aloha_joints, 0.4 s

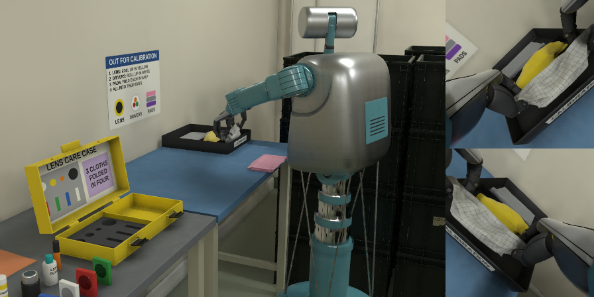R joints 69 25 -57 51 66 -54 -6, 669 -210 891, -6 5 -100, 91 41 -3, 1, tips 17 41 123, 22 57 125, 5 56 124. L joints 75 -5 -80 53 32 -72 78, 615 -36 890, -1 -7 -100, -97 -23 3, 1, tips 17 -41 123, 21 -58 125, 4 -56 124. Torso joints 325. Base. Camera -939 1731 1462, 64 -72 -26, -75 -66 1
[1.303, -0.086, -1.399, 0.925, 0.564, -1.263, 1.365, 0.01, 0.017, -0.041, 0.123, 0.021, -0.058, 0.125, 0.004, -0.056, 0.124, 1.204, 0.428, -0.994, 0.882, 1.146, -0.948, -0.105, 0.01, 0.017, 0.041, 0.123, 0.022, 0.057, 0.125, 0.005, 0.056, 0.124, 0.325, 0.000, 0.000, 0.000]

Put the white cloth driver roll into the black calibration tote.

[1.308, -0.104, -1.449, 0.860, 0.619, -1.208, 1.368, 0.00, 0.019, -0.064, 0.112, 0.020, -0.040, 0.118, 0.004, -0.049, 0.121, 1.204, 0.390, -0.995, 0.800, 1.158, -0.932, -0.150, 0.00, 0.018, 0.063, 0.112, 0.020, 0.040, 0.117, 0.005, 0.048, 0.121, 0.327, 0.000, 0.000, 0.000]
